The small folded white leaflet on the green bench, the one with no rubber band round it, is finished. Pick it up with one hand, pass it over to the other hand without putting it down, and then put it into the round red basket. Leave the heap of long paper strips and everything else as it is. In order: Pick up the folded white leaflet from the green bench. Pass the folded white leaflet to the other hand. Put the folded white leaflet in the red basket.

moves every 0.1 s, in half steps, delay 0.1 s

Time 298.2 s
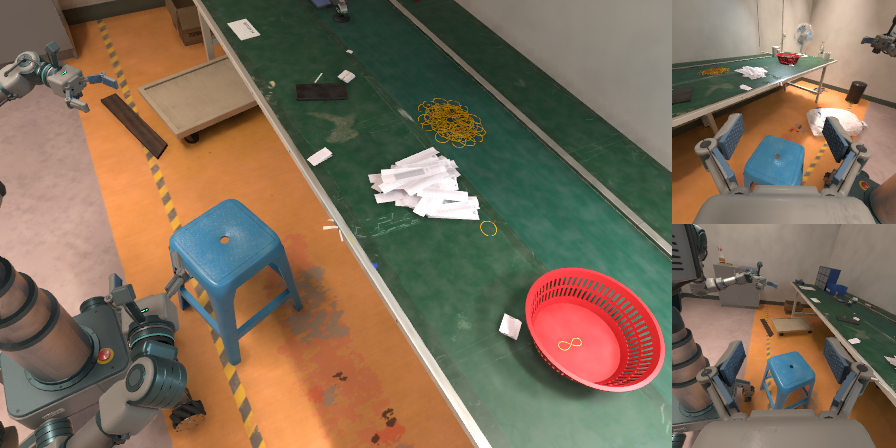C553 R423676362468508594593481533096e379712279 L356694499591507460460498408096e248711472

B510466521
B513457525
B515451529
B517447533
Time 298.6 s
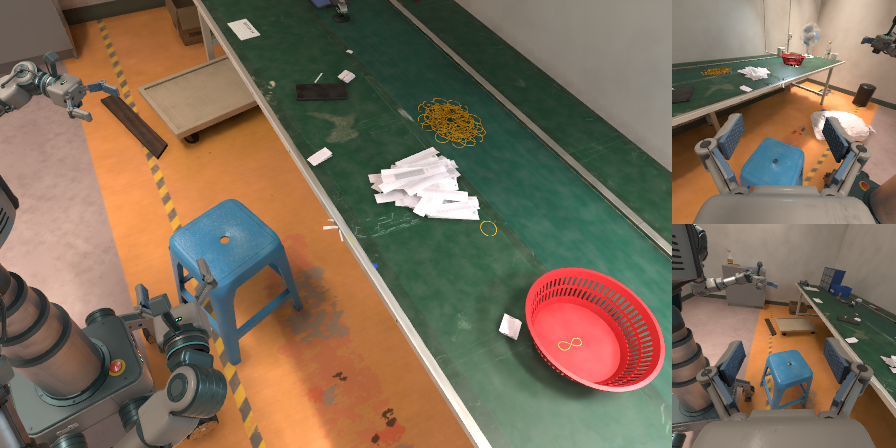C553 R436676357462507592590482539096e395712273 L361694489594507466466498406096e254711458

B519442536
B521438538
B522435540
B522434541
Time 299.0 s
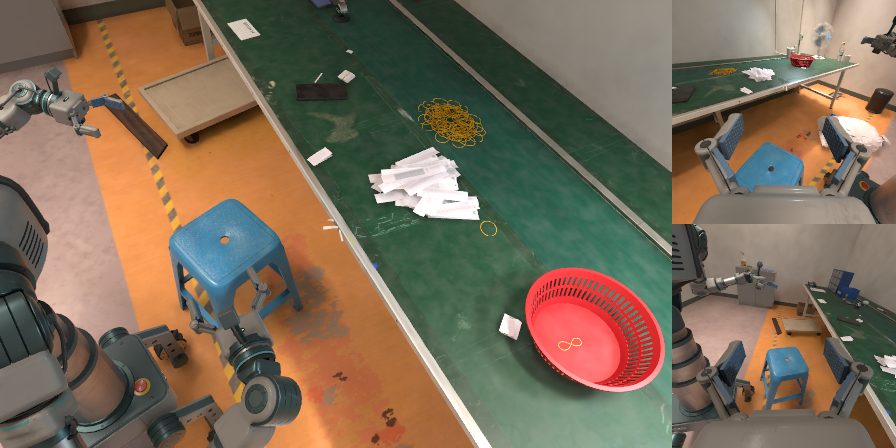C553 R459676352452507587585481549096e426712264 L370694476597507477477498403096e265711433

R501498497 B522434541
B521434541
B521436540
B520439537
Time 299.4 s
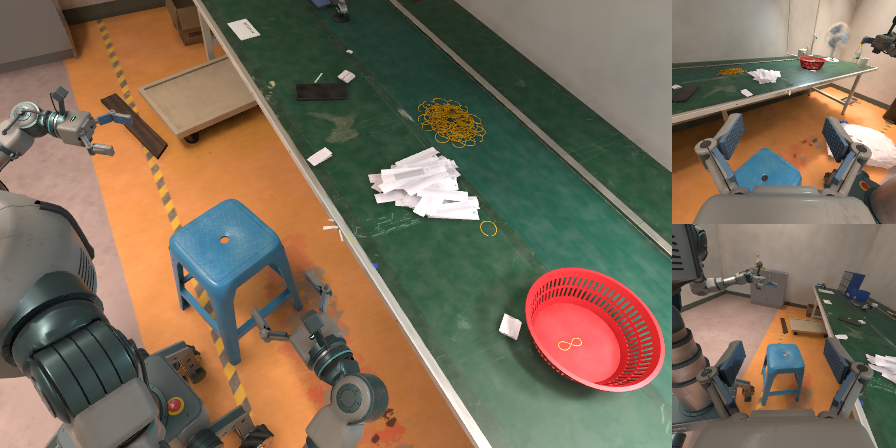C553 R481676350442507581579482558096e463712259 L379694463599507487487498401096e282711406

B518443534
B516449531
B514455528
B512463523
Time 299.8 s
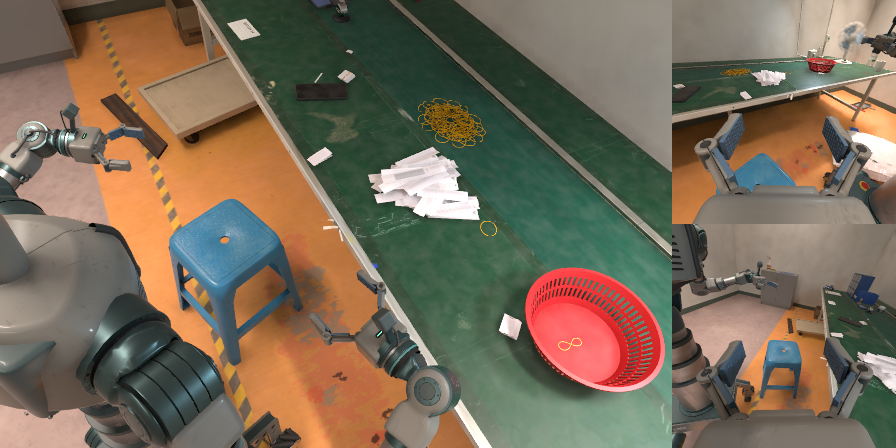C553 R506676350433507574572482567096e495712258 L392694450600507499499499400096e299711385

L493500503 B509471518
B507478514
B504487508
hold
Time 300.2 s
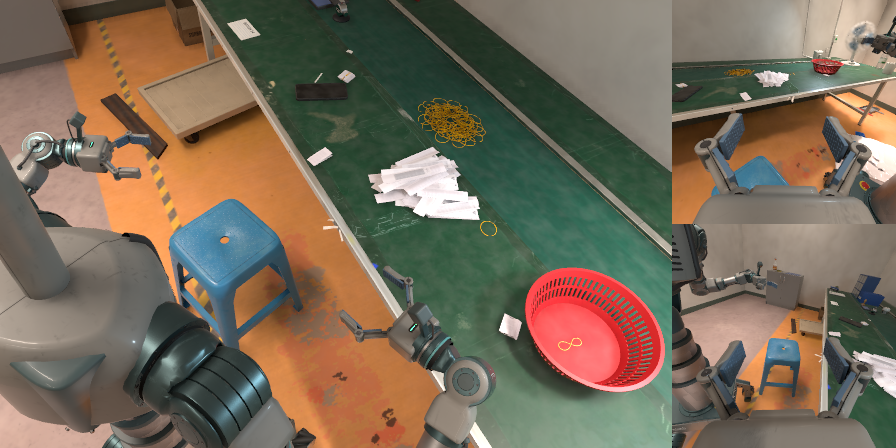C553 R516676352429507571569482570096e512711259 L397694446600507504504499400096e310711375

hold
L496500502500500500495
L511502506499498503500
L531504511497494508492
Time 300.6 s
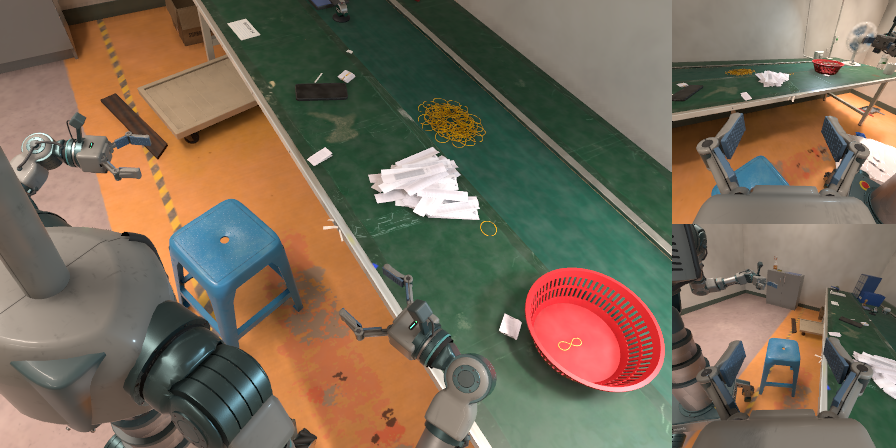C553 R516676352429507571569481570096e513712259 L396694447600507504505498400091e311711374

L551510520495490515500
L570516527493486520496
L582520535492484523500
L585520538491484525496
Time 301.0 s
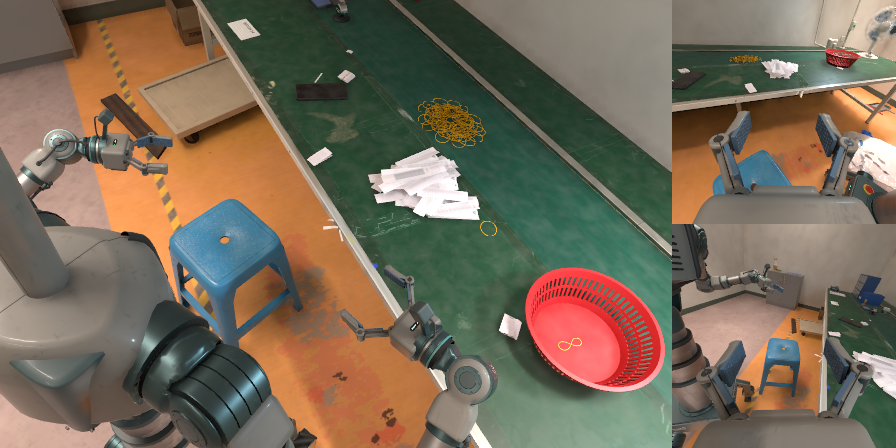C553 R516676352430507571569482570096e513712259 L410698452597520511513494401082e309707383

L583520539491482525500e505434612
L583522539492482527495e528450610
L581522538493482525500e561488594
L582520542493482525496e589524578
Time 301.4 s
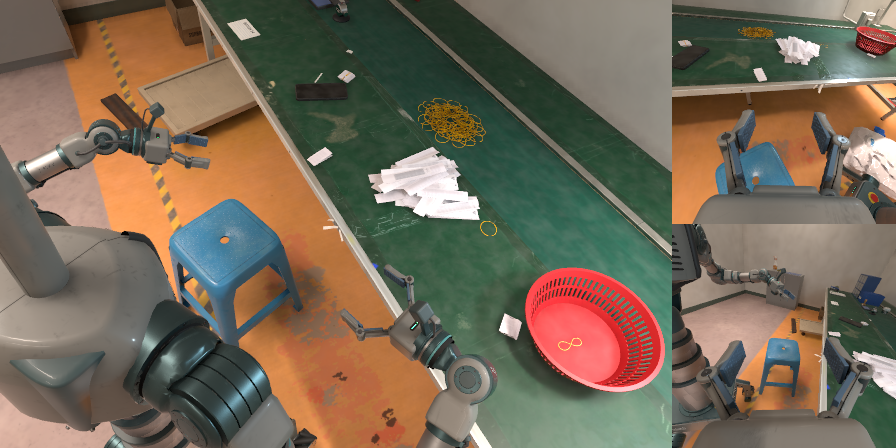C553 R516676352430507571569482570096e513712259 L426703460591537519523491403073e311695406

L584520541491482525500
L584520541492480527495
L586520540492480527500
L586520540491482525496
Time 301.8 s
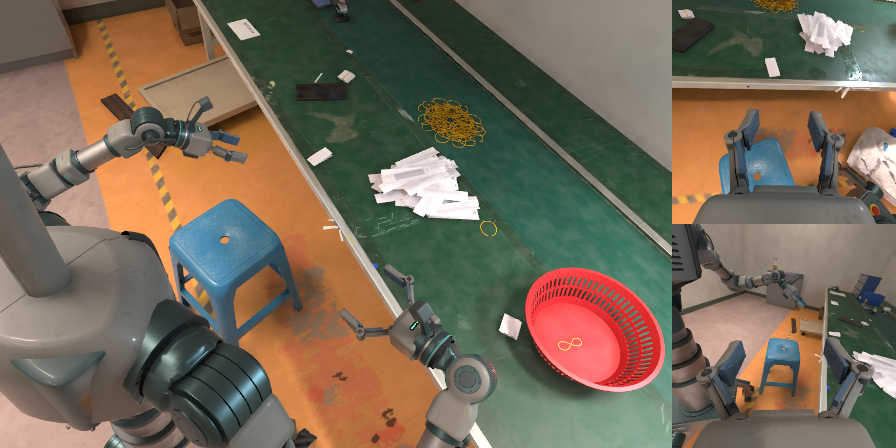C553 R516676352429507571569482570096e513712259 L447709471578556528539491408063e332702421

L586520540491482525500
L586520540492482527495
L588518539492482527500
L585518538491482525500
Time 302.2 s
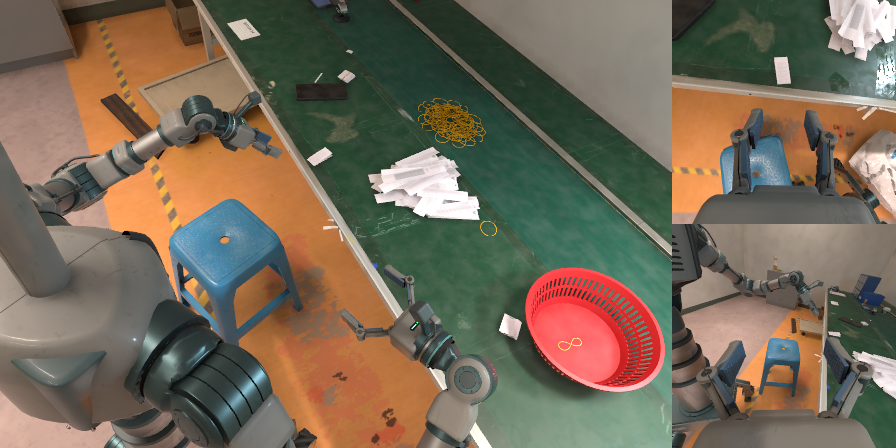C553 R516676352430507571569482570096e513712259 L466714480562572531551493414054e360703431

L583518537493482525500
L574516532494484522500
L556512525496488517500
L535506516498492512497
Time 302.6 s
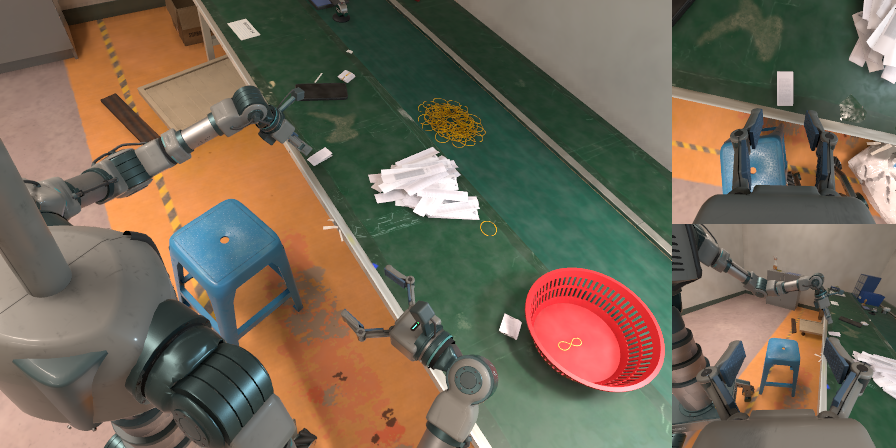C553 R516676352430507571569482570096e513712259 L481719487546583533561497421054e387696435

L514500507499496507500
L503498501
hold
hold
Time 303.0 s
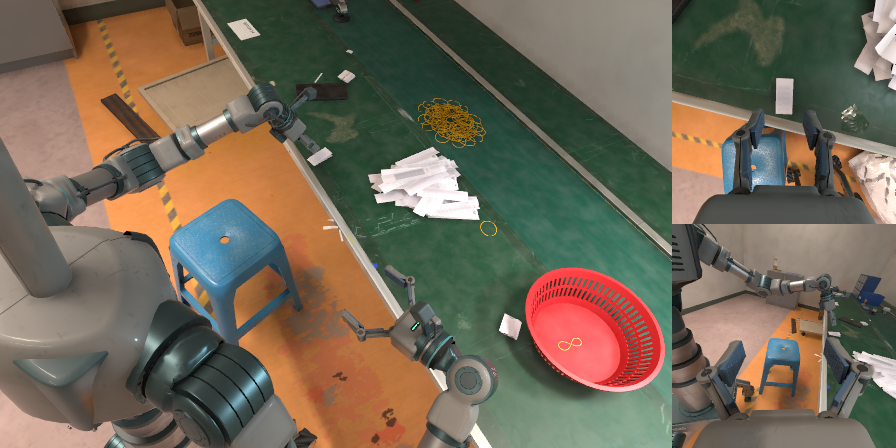C553 R516676352430507571569482570096e513712259 L486720489540586533563500423051e395692435

L497496499
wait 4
L496494500
hold
hold
hold
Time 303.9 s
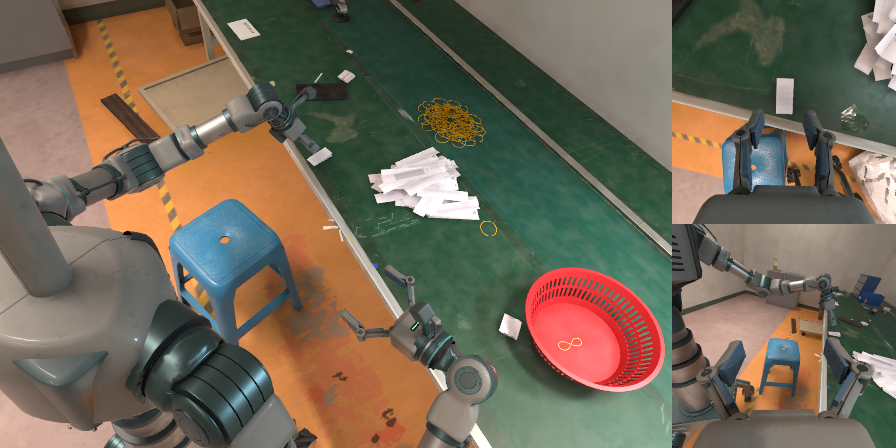C553 R516676352430507571569482570096e513712259 L486720489540586533564500423051e395692435

L502508504
L505520507
L511534511
L514542514
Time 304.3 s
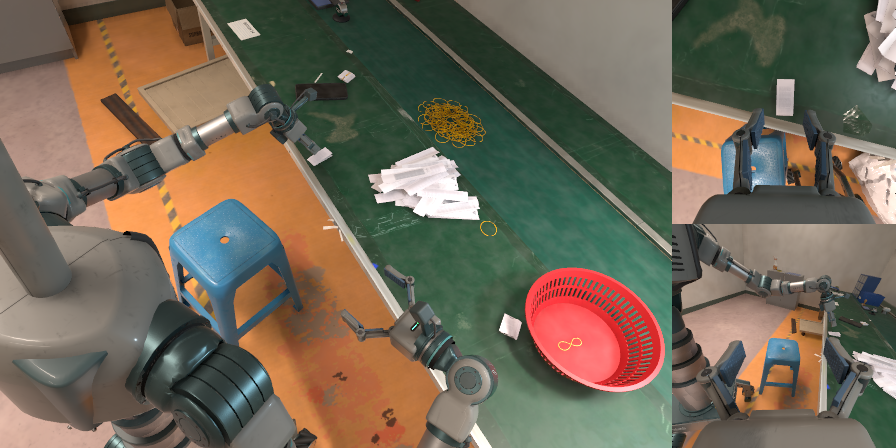C553 R516676352430507571569482570096e513712259 L487722490540586533564500423051e396692435

L515544515
L512540514
L510532509
L504524505
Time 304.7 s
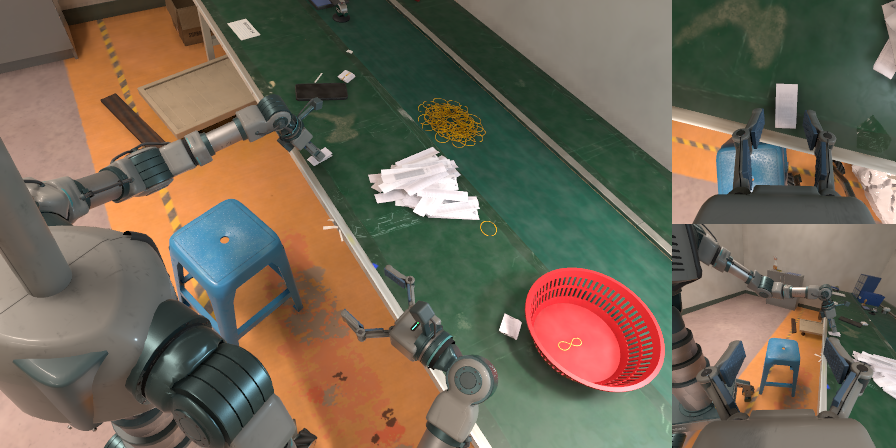C553 R516676352430507571569482570096e513712259 L490731493540586533563500423051e401692433

L501516502
L498510501
hold
L497498499
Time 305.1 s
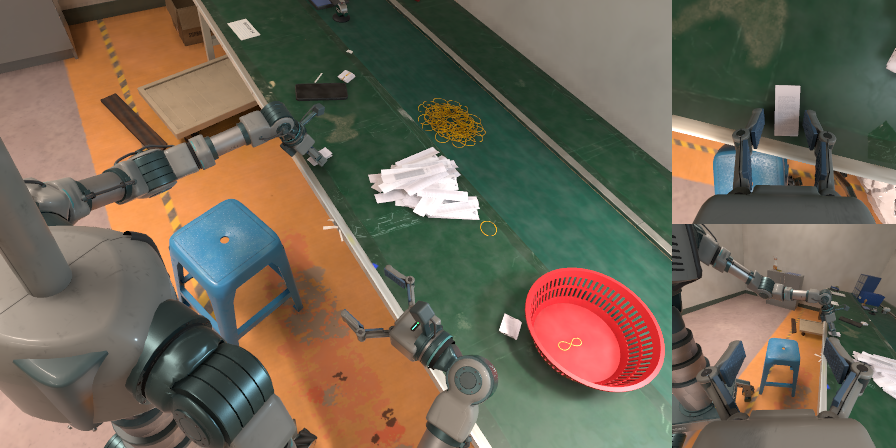C553 R516676352430507571569482570096e513712259 L491737494540586533563500423051e402693432

hold
hold
L497502499
L497506499
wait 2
L497506499500500500490
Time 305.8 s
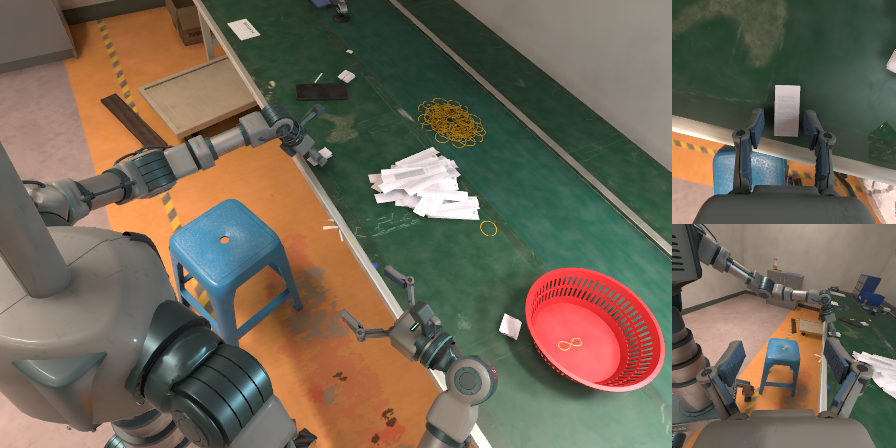C553 R516676352430507571569482570096e513712259 L491737494540585533563500423051e402693432

L497506499500500500490
L498506501498500501490
L498508501498500501490
L498508501500500500478
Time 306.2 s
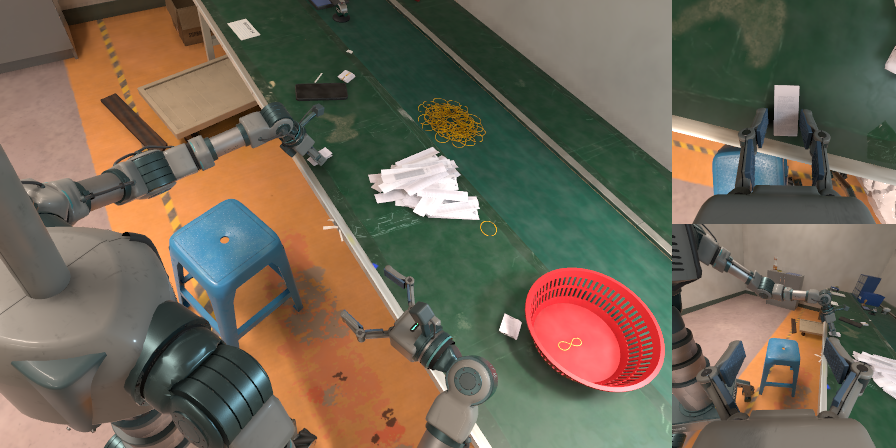C553 R516676352430507571569481570096e513712259 L491736494541585533563500423042e402693432

hold
hold
hold
hold
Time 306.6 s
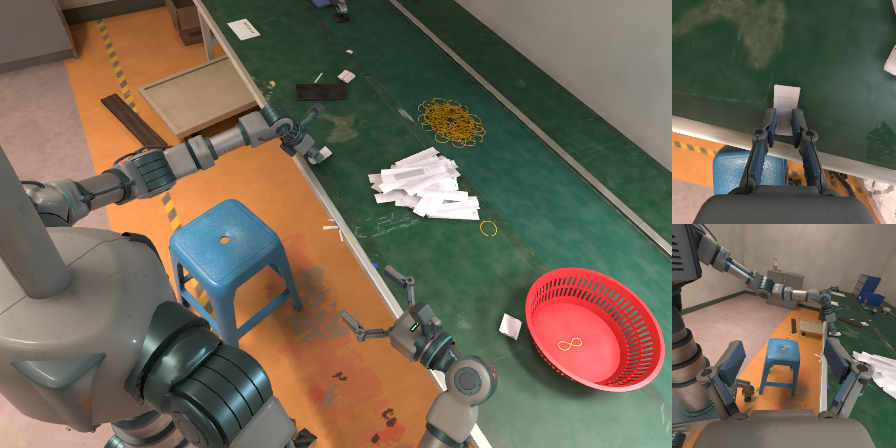C553 R516676352430507571569482570096e513712259 L491736494541585533563500423020e402693432

L496506500
L496500500
L497482499496498500500
L498462496492498497500
L509446481488500492500
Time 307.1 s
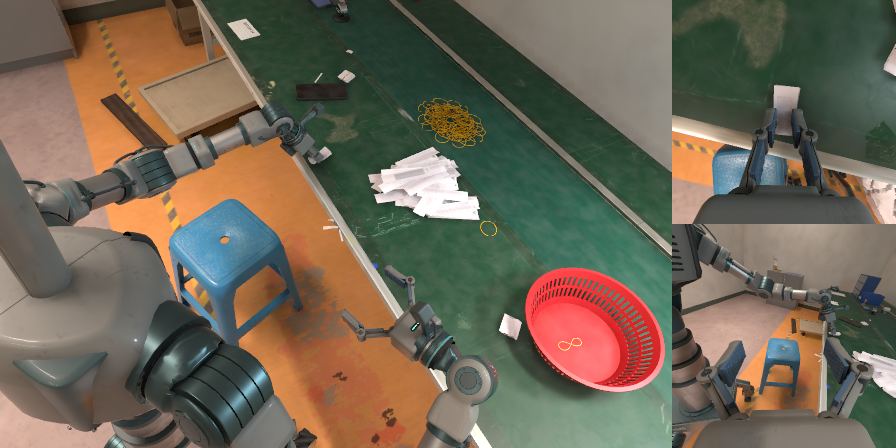C553 R517676352430507571569482570096e513712259 L491735494541585532564499423019e402692432

L520444464483500490500e514492496
L536450442477500486500
L549460426473500483500
L556466416473500481500
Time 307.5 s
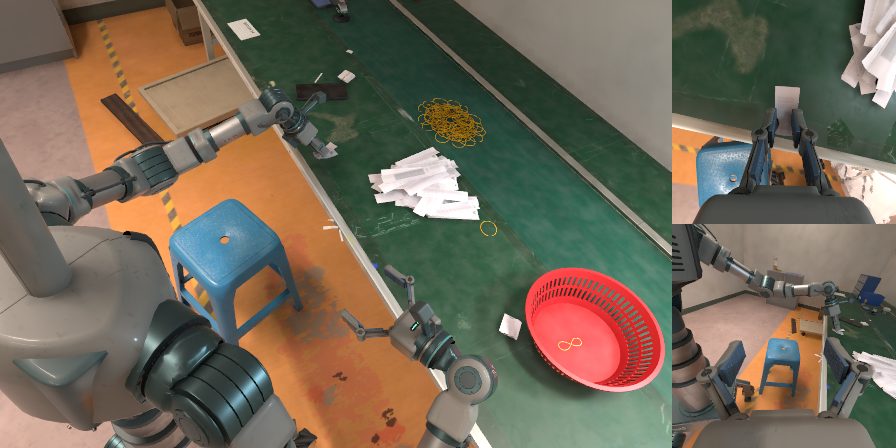C553 R516676352430507571569482570096e513712259 L496725487547585522564484424019e404691433

L556468416471500482500
L557468414471500482500
L557466414471498482500
L557468414470498480500e536512468
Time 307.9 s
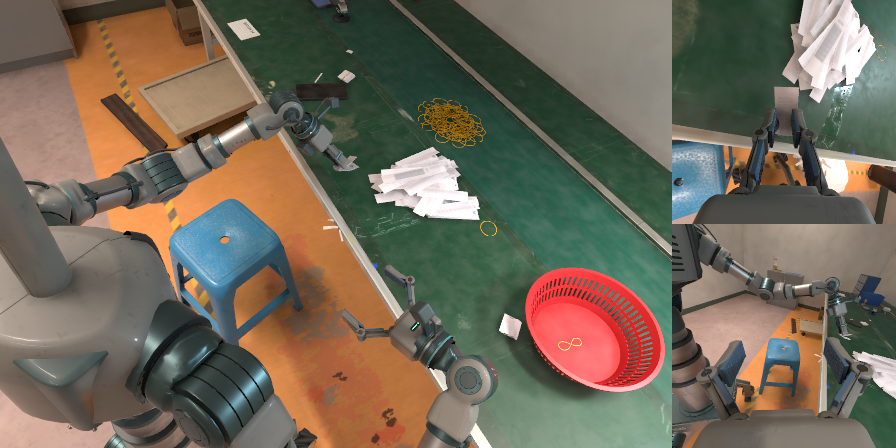C553 R516676352429507571569482570096e513712259 L509718469559581505560460431019e409693429

L556468416472500479500e537512465
L554468417473500481500e536510466
L549470426476500484500e533506469
L537478443479500487500
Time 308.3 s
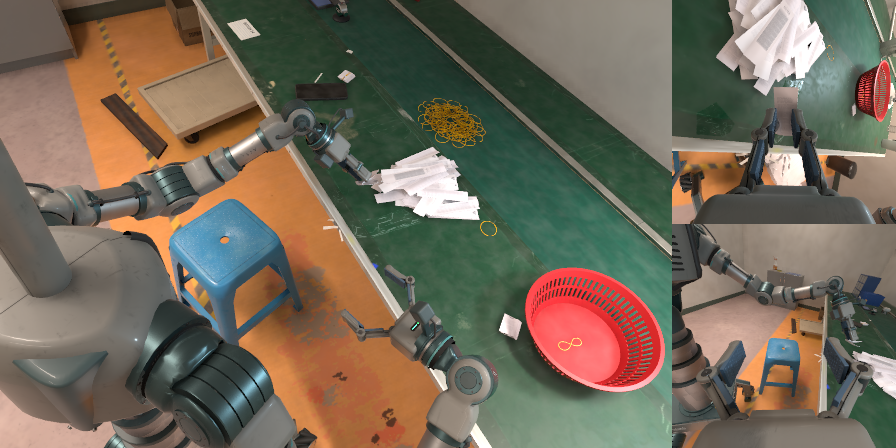C553 R516676352429507571569482570096e513712259 L523711451570571490554439442019e416696422

L521482463487500490500
L508490482493500494500
L500494494
hold
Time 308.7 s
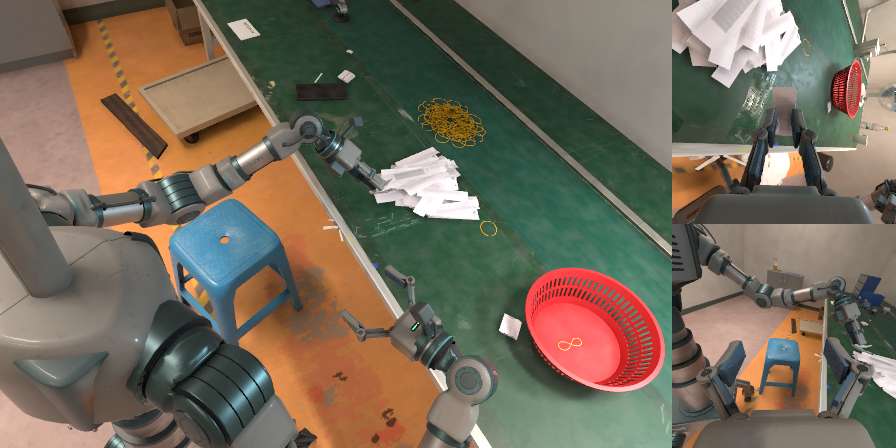C553 R516676352429507571569482570096e513712259 L529708442574565483549429449019e420697418

hold
R498498501
R503500507501502497500
R510502520503508497500
R521506535504512494500
